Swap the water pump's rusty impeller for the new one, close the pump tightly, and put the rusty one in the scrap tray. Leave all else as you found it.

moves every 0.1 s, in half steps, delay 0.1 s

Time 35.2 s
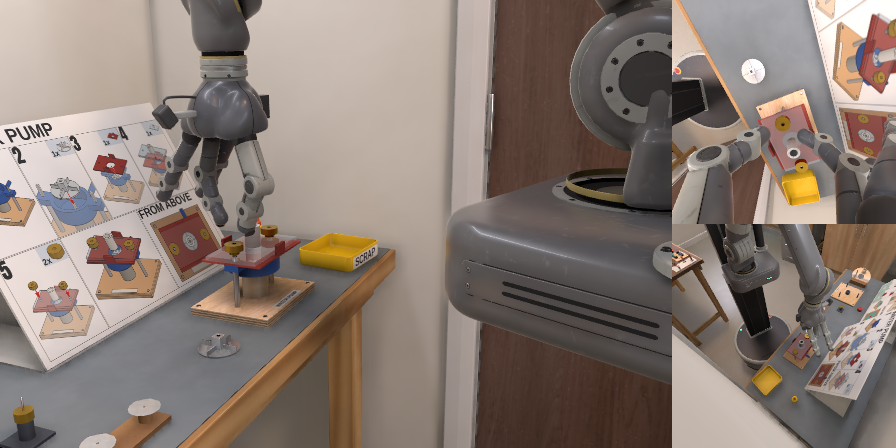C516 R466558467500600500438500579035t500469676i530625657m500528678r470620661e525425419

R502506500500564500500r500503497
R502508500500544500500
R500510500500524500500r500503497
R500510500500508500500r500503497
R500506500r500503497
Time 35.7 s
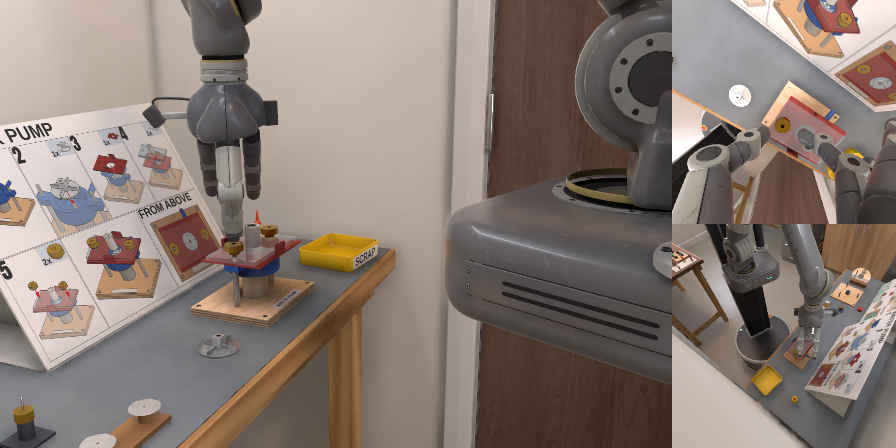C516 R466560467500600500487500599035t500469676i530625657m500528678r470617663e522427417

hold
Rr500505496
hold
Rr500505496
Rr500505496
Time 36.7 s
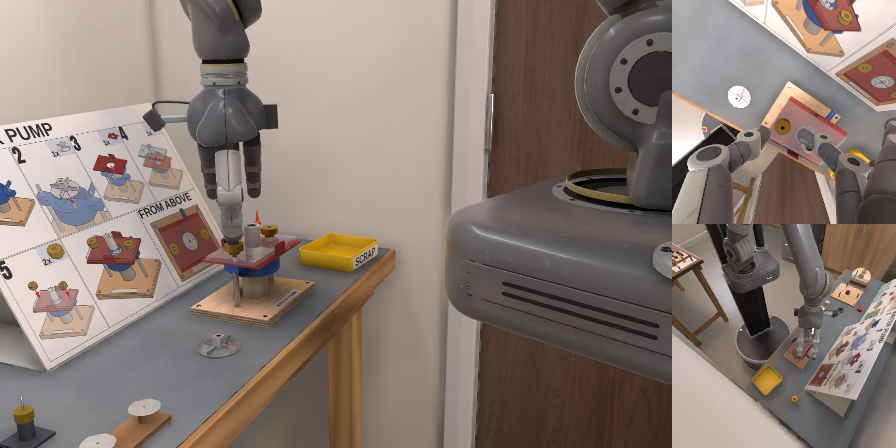C516 R466560467500600500488500599035t500470676i530625657m500528678r470625657e522427417

R500510500t500502500i500500501m500498500r500500499
R500512500500500502500t500504499i500499501m500494499r500499501
R500514500t500500501i500502499m500501500r500501499
R502514500t500499500r500504496
R500514500r500503497
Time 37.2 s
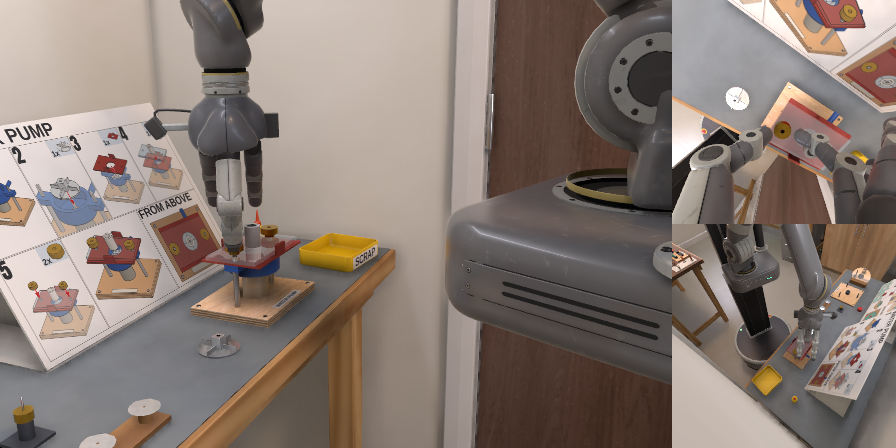C516 R466564467500600500488500599029t500472676i530625657m500525678r470623659e520428418

R500512500
R500508500r500503497
R500506500
hold
hold
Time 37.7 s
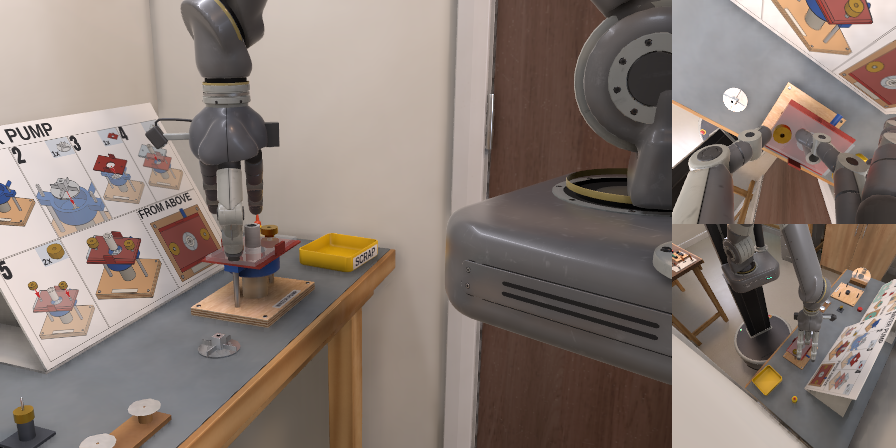C516 R466566467499600500488500599031t500471676i530625657m500526678r470622659e519429418

hold
Rt500504500m500496500r500503497
hold
R500500500500498500500t500504500
Rt500499500m500496500r500503497
R500500500500496500500m500496500
R500500500500486500500m500496500
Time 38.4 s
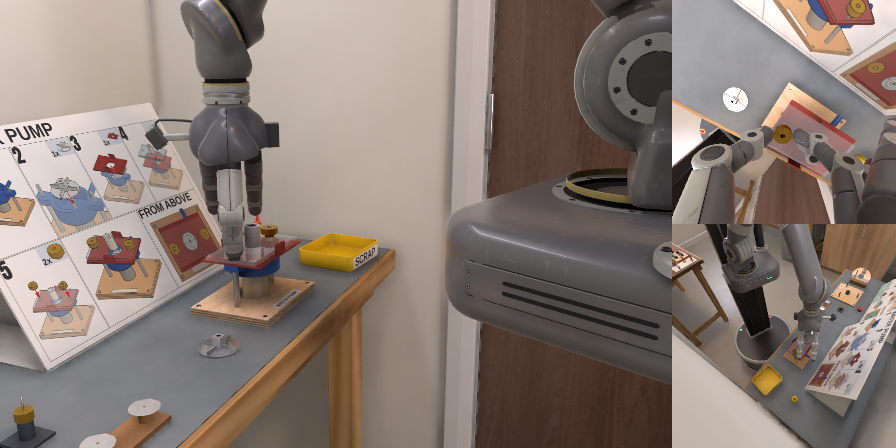C516 R466566467499600500487500599024t500473676i530625657m500521678r470621660e519429418

R500498500500448500500t500501500m500500501
R500498500500408500500t500507498i500498502m500492497r500502498
R500498500500392500500t500513496i500494505m500482493r500499501
R498498500502390500500t500516494i500491507m500476489r500495504
R498496500502390500500t500514495i500492506m500478490r500493505
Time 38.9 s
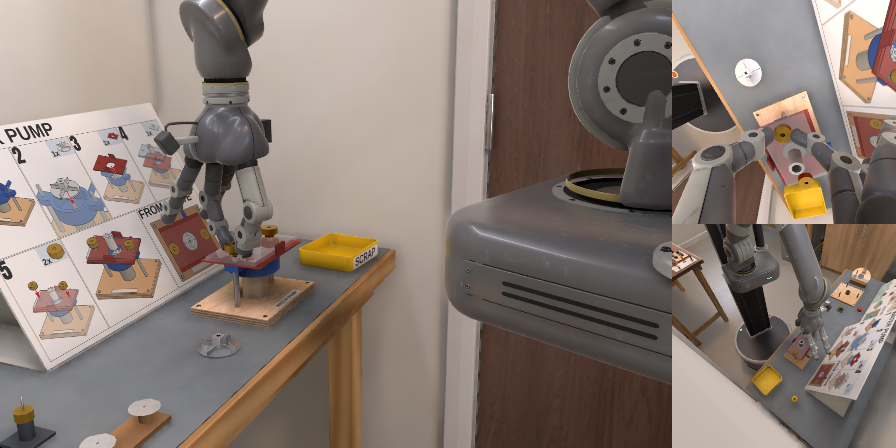C516 R465566466500600500419500559019t500476675i530619662m500518677r470618663e523428424

R500496500500390500500t500515495i500492506m500477490r500492506
R499498496498390500500i500492505r500492505
R499498492500388500500i500492505r500492505
R501498496500388500500i500492505r500493504
R503502496500398498500t500512496i500492505m500481492r500493504
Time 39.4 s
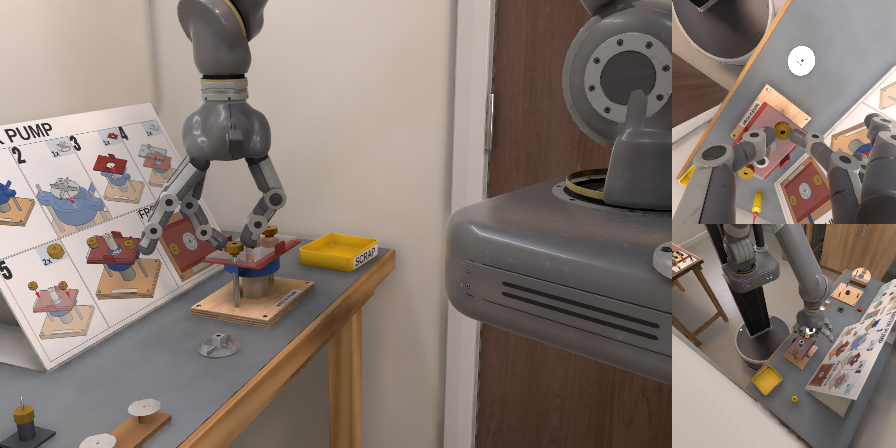C516 R465564467499600501405499468011t500479674i530608669m500514676r470607670e527428429

R507508497500438498500t500506498i500492505m500486495
R509508497498480500500t500504499i500493503m500486494r500496502
Rt500505499i500496502m500485494r500497501
Ri500497501m500484493r500497501
Rt500506498i500498501m500483493r500496501
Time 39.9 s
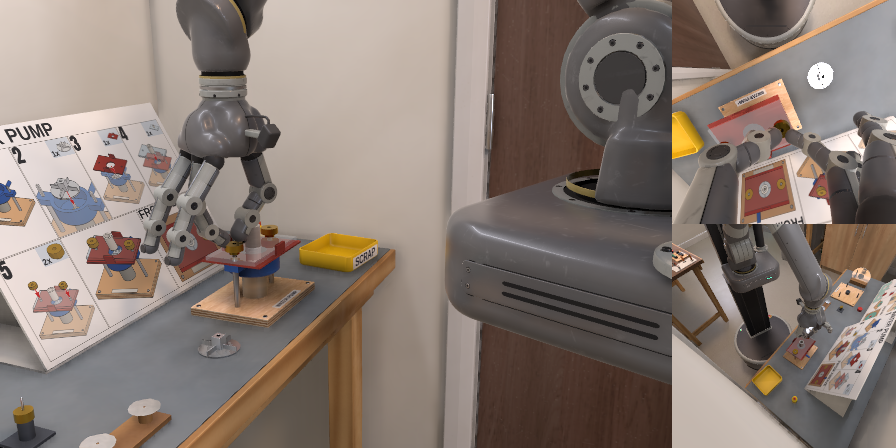C516 R464563466499600500425499434003t500485672i530597675m500512675r470597675e530428432

hold
R508510499498500498500i500498501m500483492r500497501
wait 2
R508508501t500504498i500502499m500486493r500502500
R508504501t500496501i500513493m500497498r500514493
R508498499t500488503i500521488m500511502r500518490
R508492499500502498500t500485504m500516503r500523485
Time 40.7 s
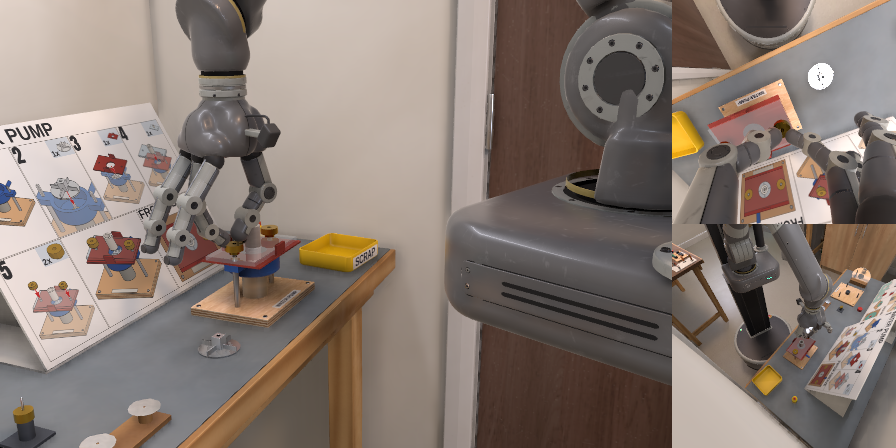C516 R465563466499600500425499434007t500483673i530607670m500514675r470607670e530428432

R504486501500510500500t500486503i500516489m500516503r500517487
R500484500500520500500t500492501i500511491m500509501r500511491
R500486502500538500500t500497500m500503500
R500488500500556500500t500499500i500503497r500505496
R500492500498572500500
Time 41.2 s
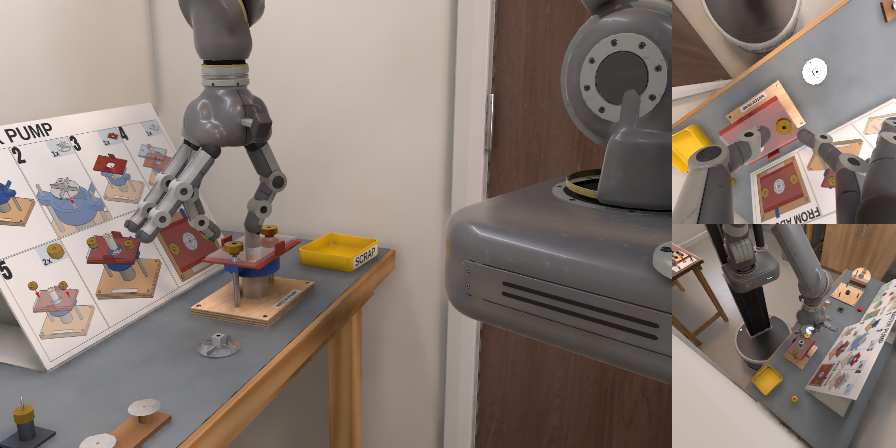C516 R466560466499600500409499458035t500470676i530624657m500528678r470622660e531426429

R500494500498586500500r500503497
R500496502500592498500
R500496500500592498500
R500498500500592500500
R502496500500592500500
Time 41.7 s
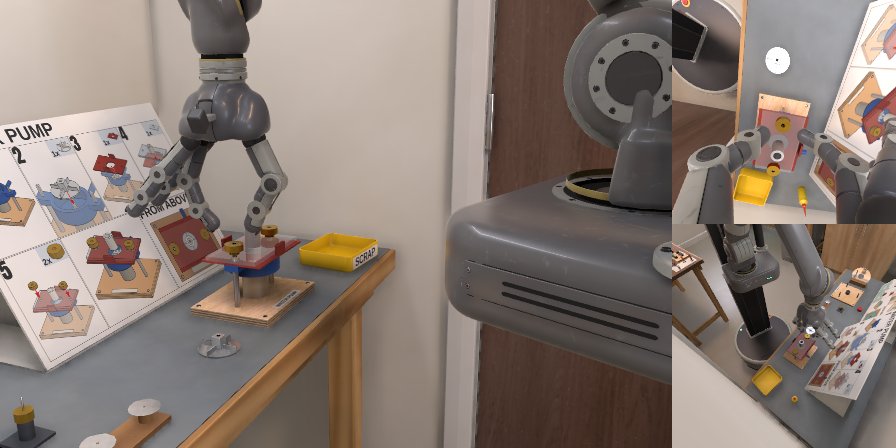C516 R465558466500600500406500533035t500470676i530625657m500528678r470625657e528426425

R502496500500592500500
R500496500500590500500e488500476
R500498500500586500500
R500502500500576500500
R502506500500558500500
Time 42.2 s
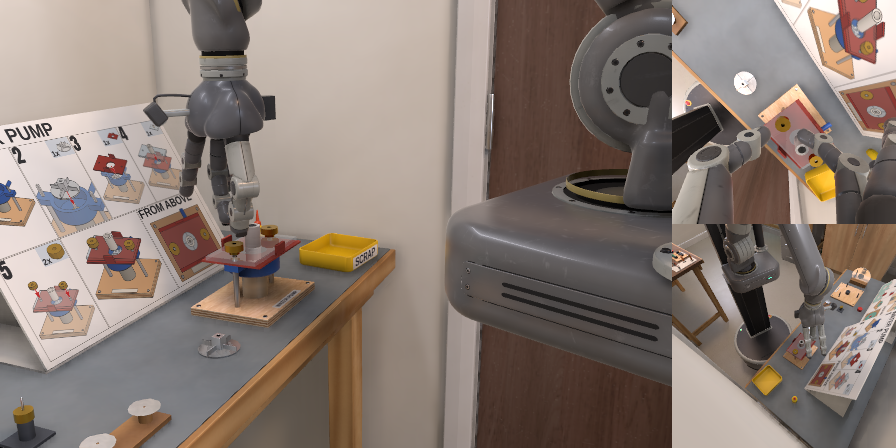C516 R466558467500600500470500595035t500470676i530625657m500528678r470625657e525426418

R500510500500538500500
R500512500500520500500
R500510500
hold
hold
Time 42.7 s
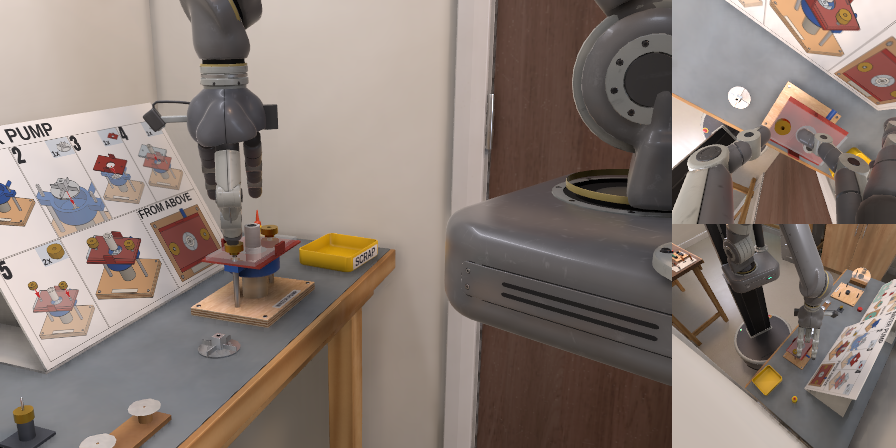C516 R466560467500600500488500599035t500470676i530625657m500528678r470625657e523427418

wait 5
R500502500t500501500m500498500
R500506500t500505499i500496503m500492498r500496503
R500510500t500502499i500500501m500497499r500500501
R500512500t500507499i500496503m500491498r500496503
R500514500t500499500i500503498m500503501r500502498
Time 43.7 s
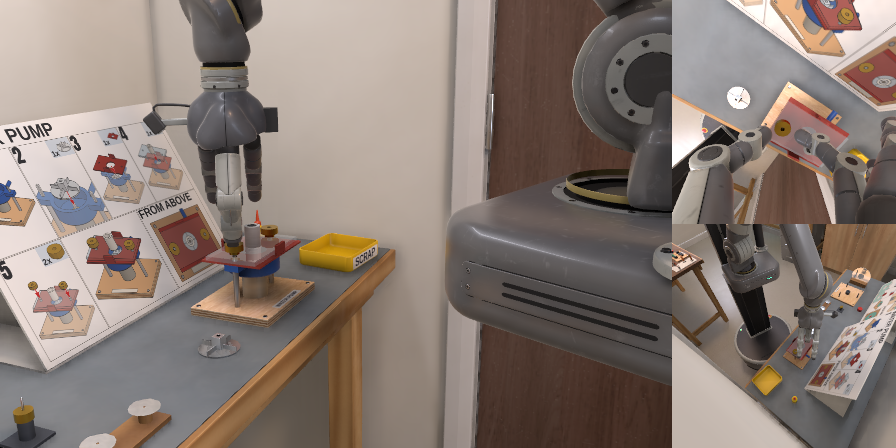C516 R465562467500600500488500599027t500473675i530622659m500523677r470623658e522427419

R500514500t500498501
R500514500
R500512500r500502499
R500508500
R500506500
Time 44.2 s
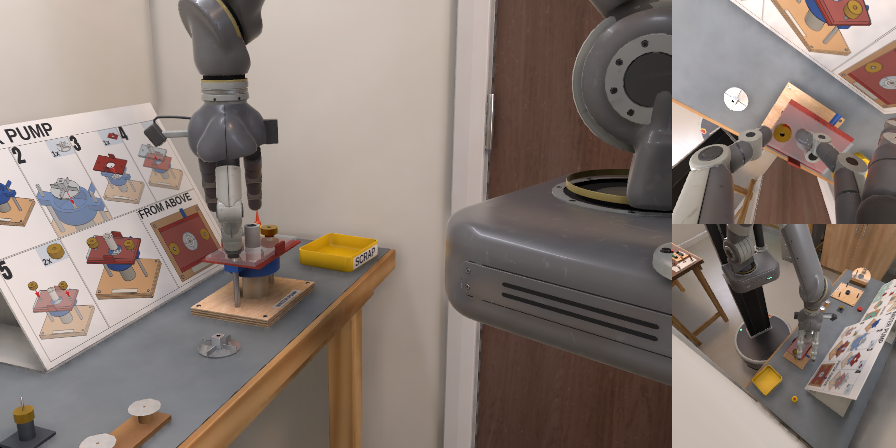C516 R465565467500600500488500599031t500472676i530625657m500526678r470625656e520429420

hold
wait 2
Rt500505500m500496500
R500500500500498500500
Rt500505500m500496500
R502500500500498500500t500499500m500496500
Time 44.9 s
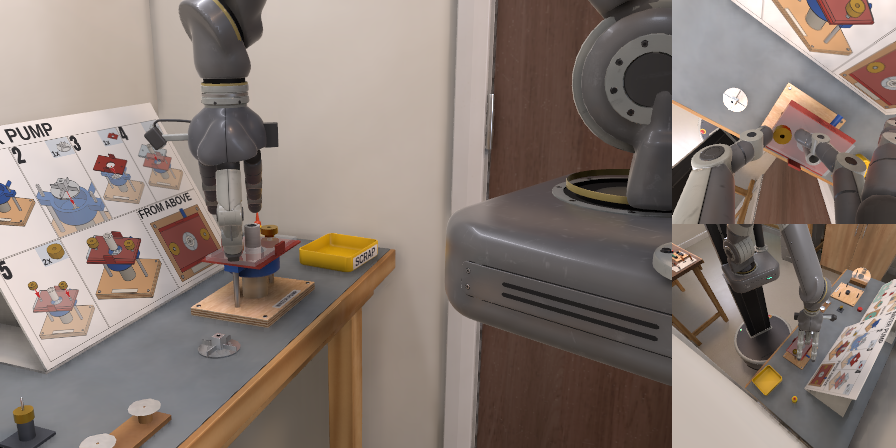C516 R465566466500600500487500599025t500474676i530625657m500523678r470625657e520429420

R502500502502496500500t500499500m500496501
R500500502502486500500m500496501
R500498500500448500500m500495500
R500498500500408500500t500505499m500494498
R500498500500392500500t500513496i500496503m500482492r500496503
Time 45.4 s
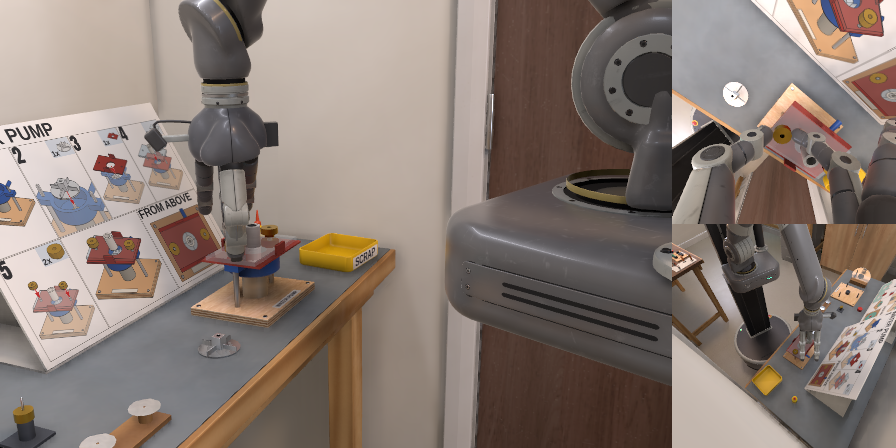C516 R466566467500600500459500591023t500473676i530625657m500520679r470625657e522428422

R498498498500390500500t500520492i500492506m500472486r500493506
R498496498500390500500t500521492i500492506m500470485r500492506
R500496500500390500500i500492506r500492506
R499496494498390500500t500519492i500492506m500470485r500492506
R499496492500390498500i500492505r500492505
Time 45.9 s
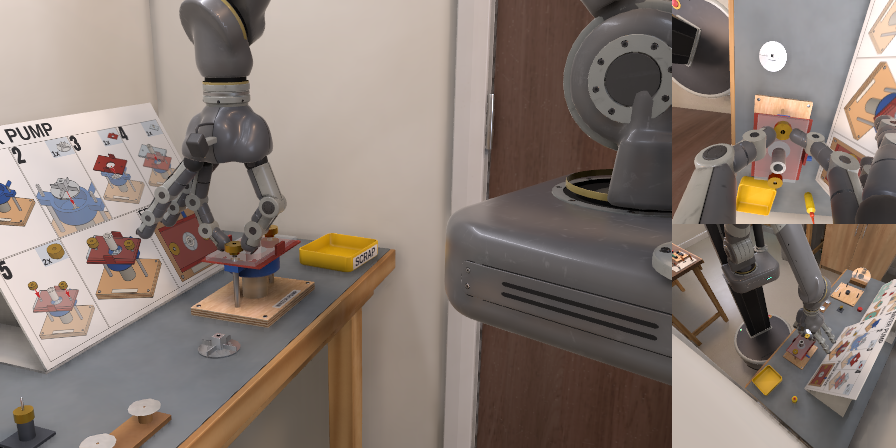C516 R466565467499600500400499510017t500478675i530615664m500518678r470615665e527428429

R501498496500388500500i500492505r500492505
R503500494498396500500t500517493i500492505m500470485r500492505
R509508495498438498500t500509496i500492505m500478489r500492505
R510508498500480498500i500492505m500478489r500492505
Rt500510496i500492504m500477489r500493504
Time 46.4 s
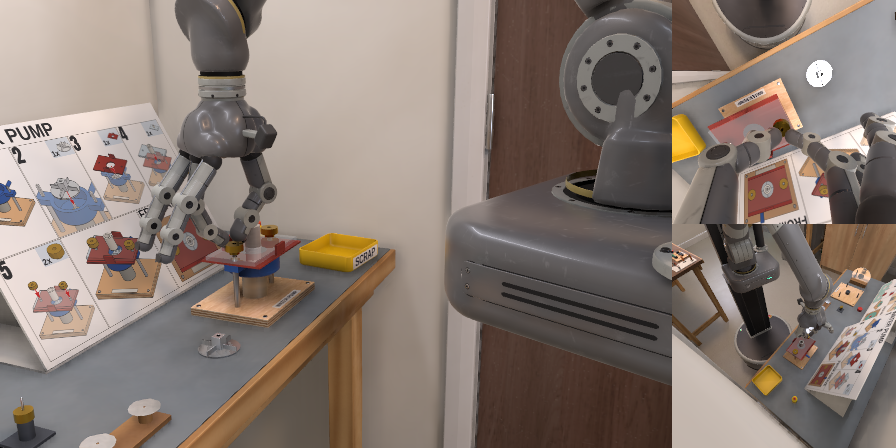C516 R464564466499600501425499434003t500485672i530603672m500511675r470603672e531428433

hold
hold
R510510500498500498500i500498501r500498501
hold
hold
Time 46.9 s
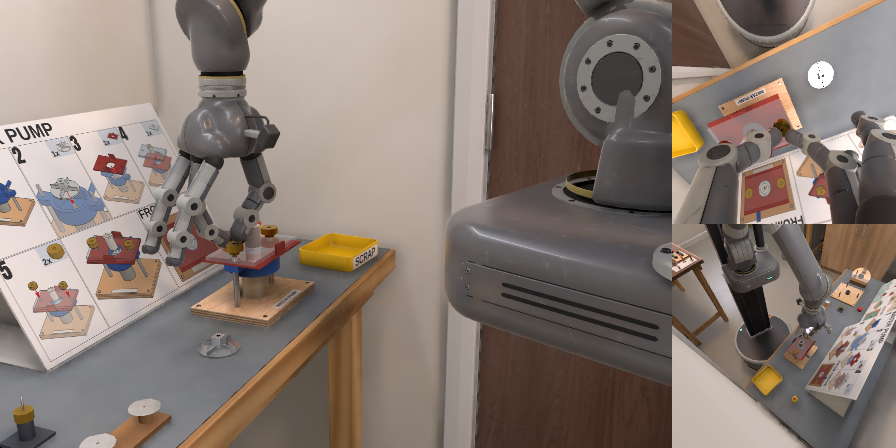C516 R464564466498600501425499434003t500485672i530596676m500512675r470597676e531428433

R510508500t500508497i500502499m500480490r500502499
R510504500t500499500i500514493m500494497r500513492
R510498500t500488503i500521487m500510502r500517490
R510492500498502498500t500485504i500524484m500516503r500522485
R506484499500508498500t500486503m500518503
R500482500500518498500i500510492m500510501r500511491
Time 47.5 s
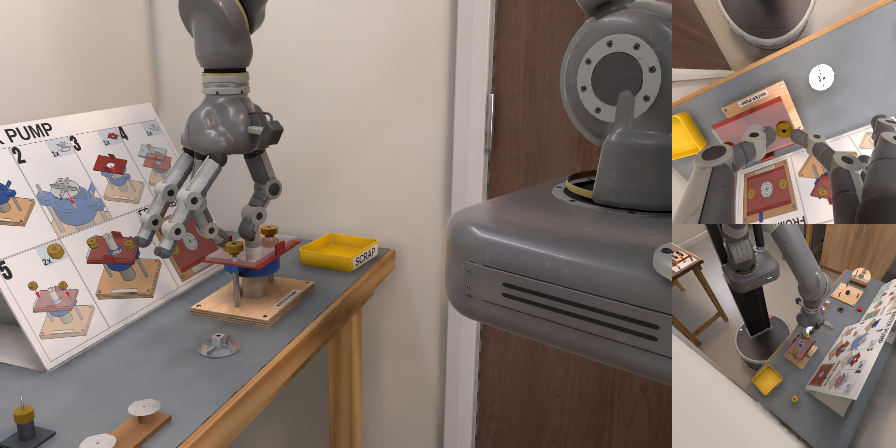C516 R466562466499600500424499435023t500475675i530619662m500522677r470617664e532428433

R498486500500538500500m500503500
R500490502500556500500
R500494500500574500500
R500496500500586500500
R500496500498592500500
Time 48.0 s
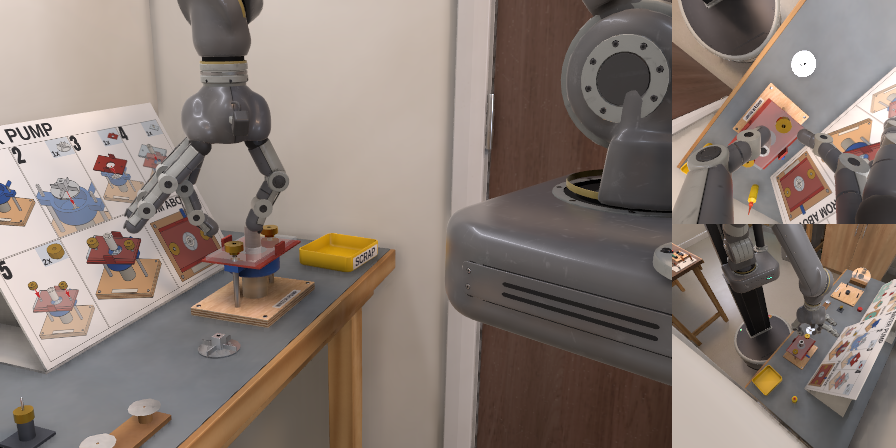C516 R465559466500600501402500480035t500470676i530625657m500528678r470624657e531426429

R500496500498592500500
R500496502500592500500
R500496500500592500500
R502496500500592500500
R502496500500592500500
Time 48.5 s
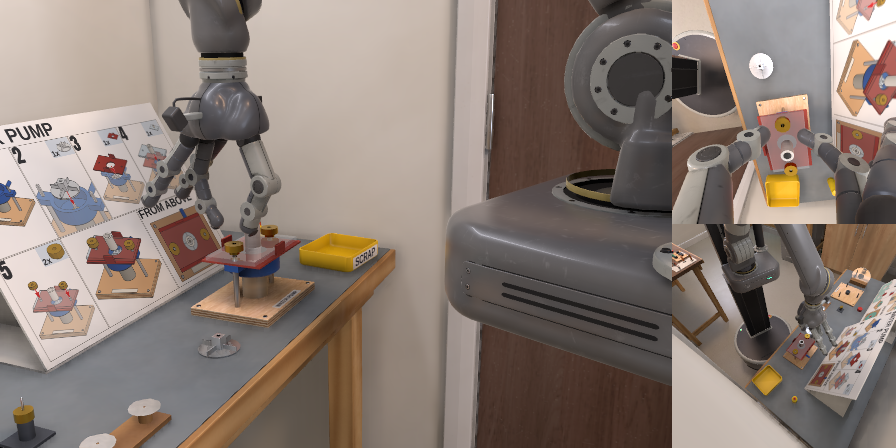C516 R465558467500600500429500571035t500470676i530625657m500528678r470624657e528426423

R502498500500586500500
R500502500500576500500
R500506500500556500500
R500510500500538500500
R500510500500520500500
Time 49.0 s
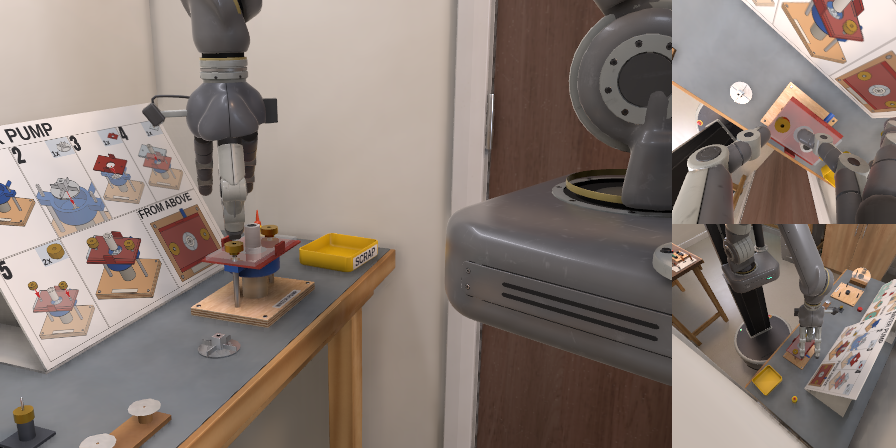C516 R466558467500600500482500598035t500470676i530625657m500528678r470624657e525426420

R500508500
hold
R502502500500500500500
hold
hold
hold
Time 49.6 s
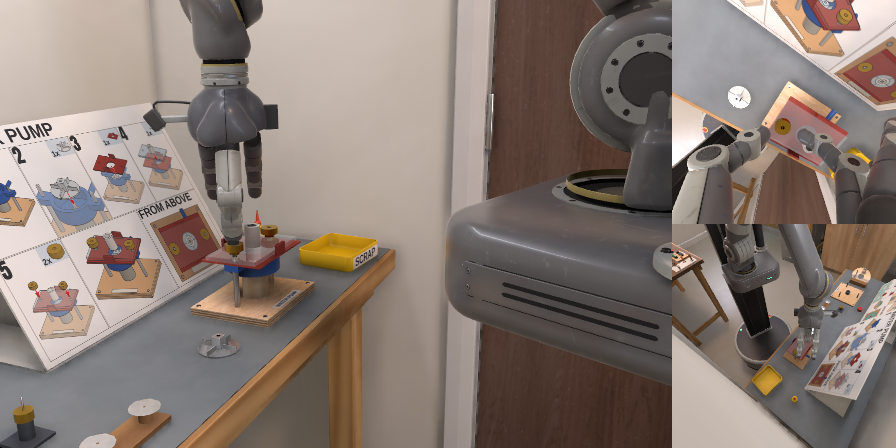C516 R466560467500600500488500599035t500470676i530625657m500528678r470624657e524426420

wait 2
R500502500t500502500m500497500
R500506500t500506499i500496503m500491498r500496503
R498510500t500502499i500499500m500497499r500500501
R498512500t500500501i500501499m500501500r500501499
R500514500502500500500m500504501
R502514500t500499501
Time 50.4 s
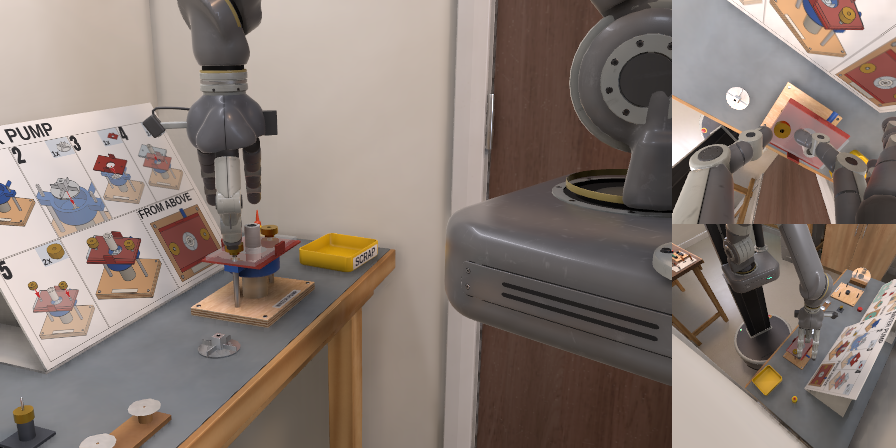C516 R465562467500600500488500599029t500472676i530624657m500525677r470623658e523427421

R500514500
R500512500
R500508500
R500504500
R500502500
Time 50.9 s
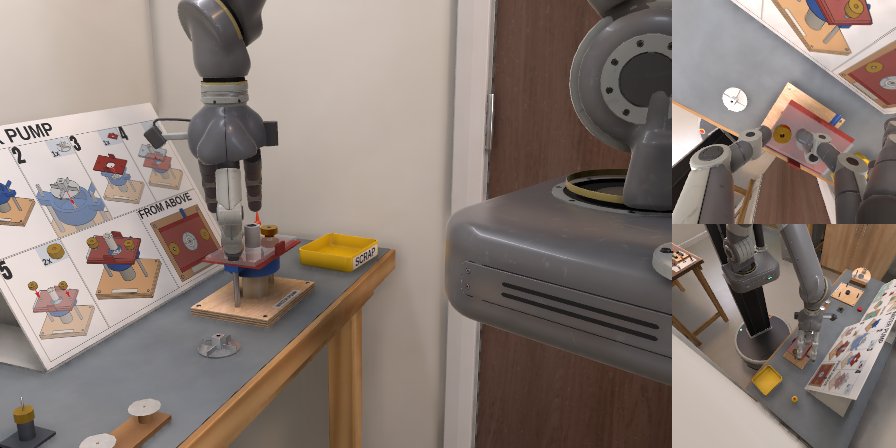C516 R465565467500600501488499599031t500471676i530625657m500526678r470624657e521428421

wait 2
Rt500505499m500497500
Rt500506499m500496500
R500500500500498500500t500506500
Rt500499500m500496500
R500500502500496500500t500499500m500496500
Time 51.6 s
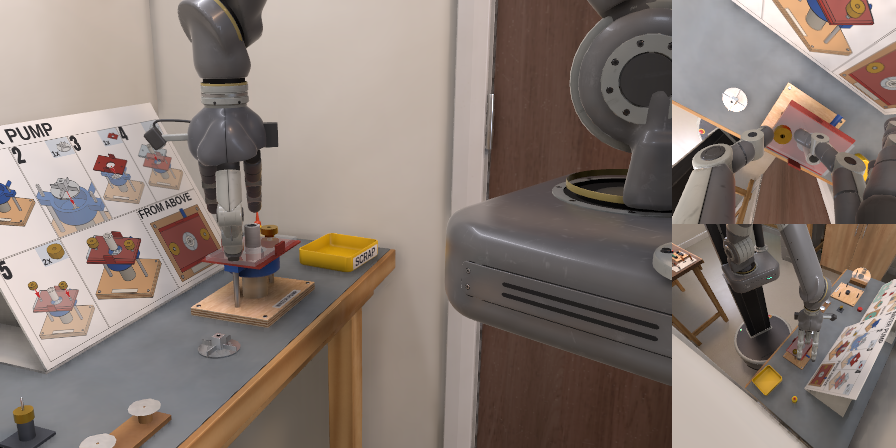C516 R465566466500600501487499599025t500475676i530625657m500523678r470624657e521428421

R500500502500484500500m500496500
R500500500500448500500m500496500
R500498500500410500500m500501500
R500498500500392500500t500509497i500497503m500489496r500498502
R500498500500390500500t500517494i500493506m500478490r500494505
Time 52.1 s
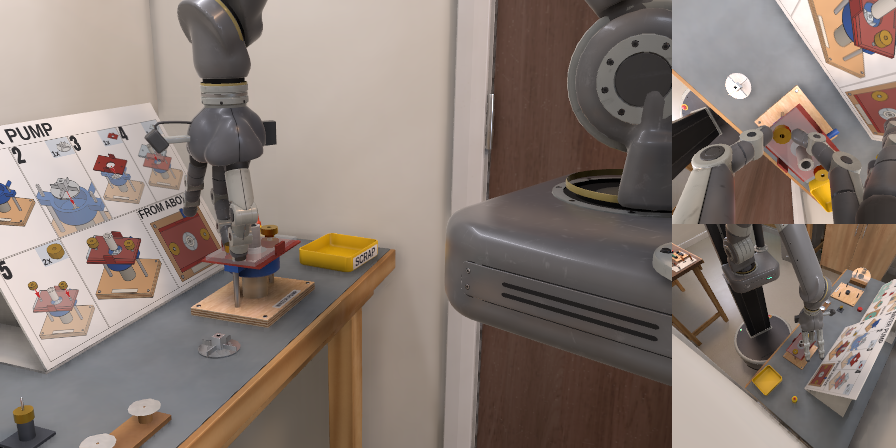C516 R465566467500600501450499587023t500473676i530625657m500520678r470624657e523428424

R500498498500390500500t500522492i500493506m500470486r500493506
R500496500500390498500t500521492i500492506r500492506
R499498496500390498500i500492506r500492506
R497498491498390500500t500517493i500492506m500470485r500492506
R499498494498390500500i500492505r500492505
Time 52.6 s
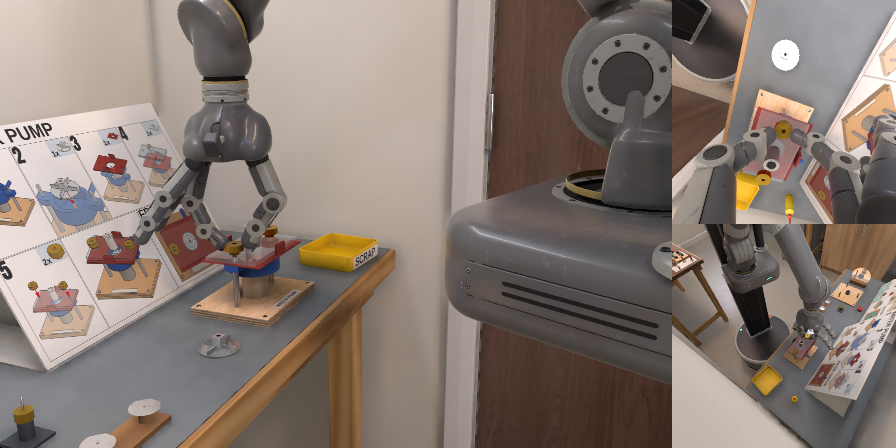C516 R465565467500600501401500489016t500478675i530614666m500517677r470614666e529428432

R503506494498396498500t500514494i500492505m500479490r500492505
R509508495500436498500i500492505m500479490r500492505
Rt500509496i500492505r500492505
Rt500510496i500493503m500478489r500492504
Ri500496502
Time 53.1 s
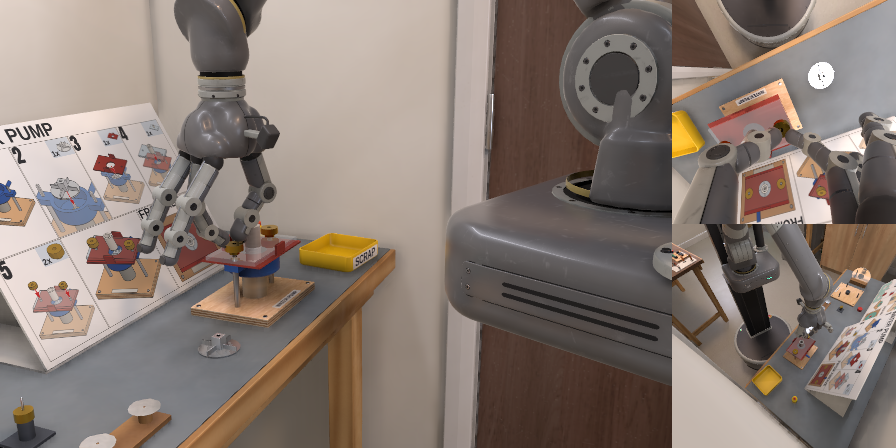C516 R464564466499600501425500434003t500485672i530603673m500512675r470603673e532428434

R508510499498500498500i500497501r500496502
Ri500496502r500497501
hold
hold
R508506499t500508497i500502499m500481491r500502499
R508504499t500499500i500514492m500494497r500513493
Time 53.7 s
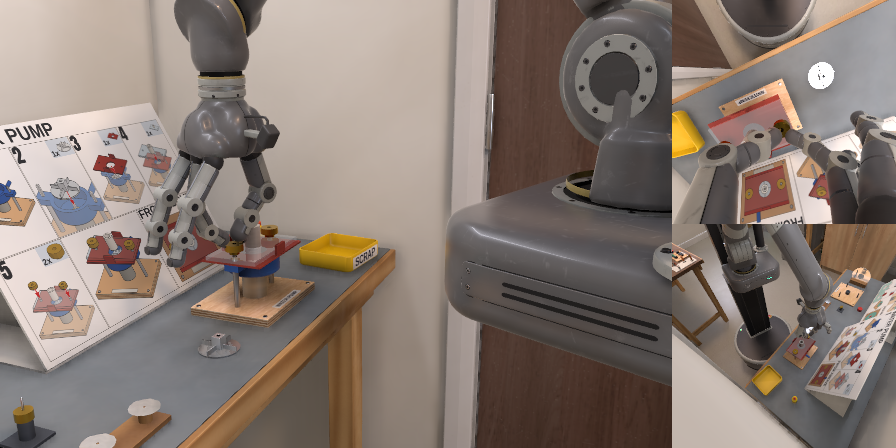C516 R464564466499600501425500434003t500485672i530595676m500512675r470595676e532428435

R508498499t500488503i500522487m500510502r500521488
R508492499t500484504i500521486m500516503r500523486
R504484501500508500500i500516489m500518503r500518487
R500482500500520500500i500510492m500510502
R500486500500538500500m500503501
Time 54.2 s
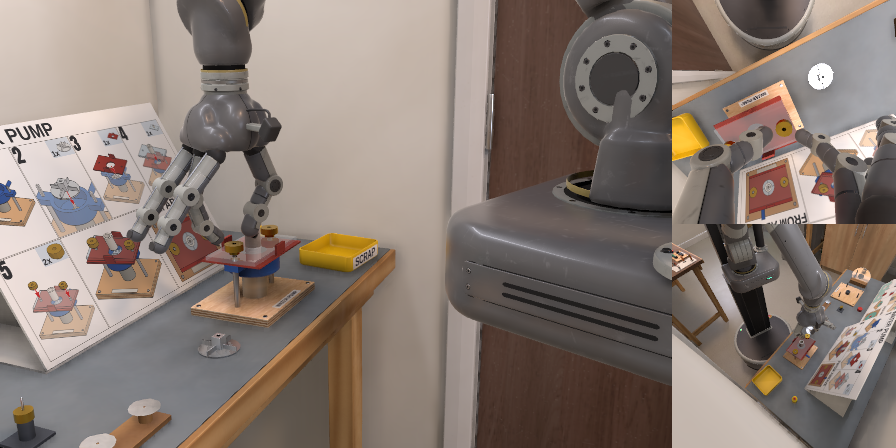C516 R465561466499600501422500437032t500472676i530621660m500527678r470621660e533427434

R500490500498556500500t500499500r500502498
R500492500498574500500m500499500
R500494500500586500500
R500496500500590500500
R500498500500592500500
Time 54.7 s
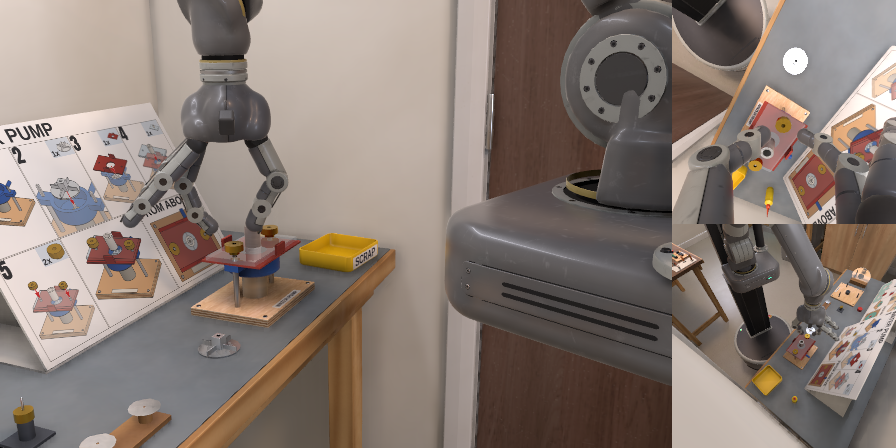C516 R465559466500600500400500497035t500470676i530625657m500528678r470624657e532426429

R500496502500594500500
R500496500500592500500
R502496500500592500500
R502496500500590500500
R500498500500586500500
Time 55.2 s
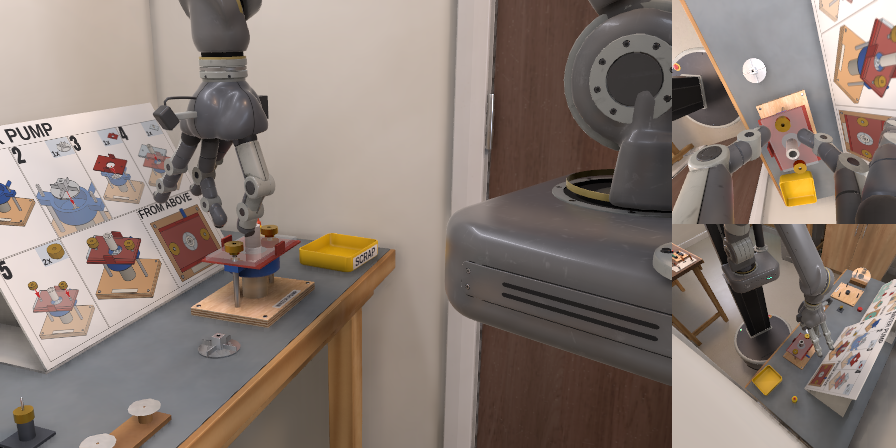C516 R466558467500600500442500582035t500470676i530625657m500528678r470625657e528425423

R500502500500576500500
R500506500500558500500
R500510500500538500500
R500510500500520500500
R502510500
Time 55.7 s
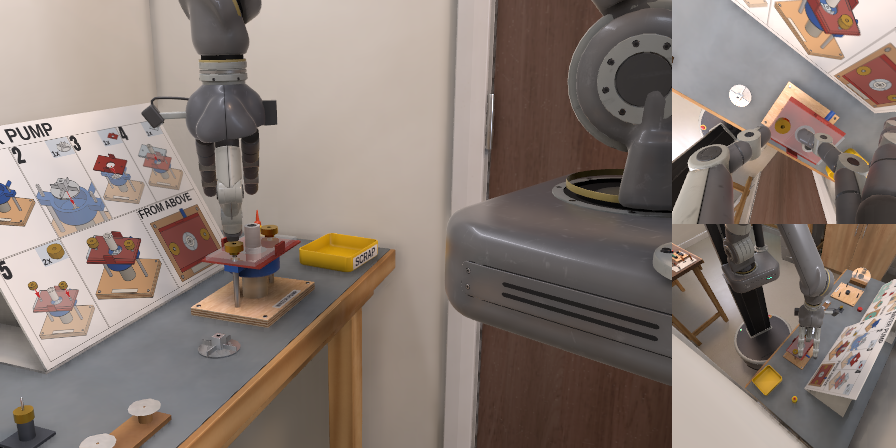C516 R465559467500600500487500599035t500470676i530625657m500528678r470625657e525426421

hold
hold
hold
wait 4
R500502500500500502500t500502500m500496499r500499501
R500506500t500505499i500497503m500491498r500495504
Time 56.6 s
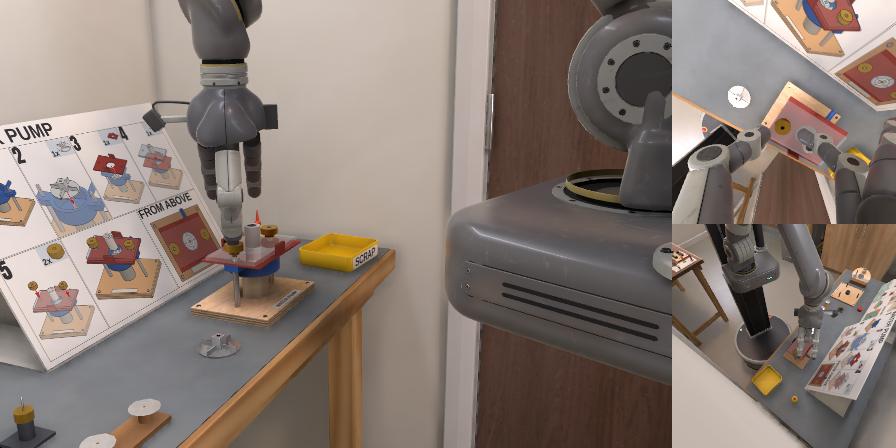C516 R466560467500600500487500599035t500470676i530625657m500528678r470625657e525426421

R500510500t500502499i500499500m500497499r500500501
R500512500t500499500i500500499m500502500r500502499
R500514500t500498500i500502498m500504501
R500514500t500499501
R500514500
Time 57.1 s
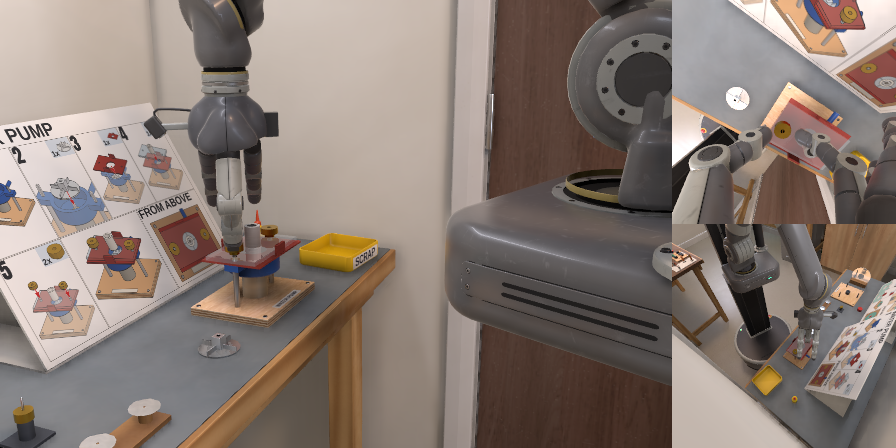C516 R466563467499600500487500599031t500472675i530624657m500526678r470624657e524427422

R500512500
R500508502
R500506502
hold
hold
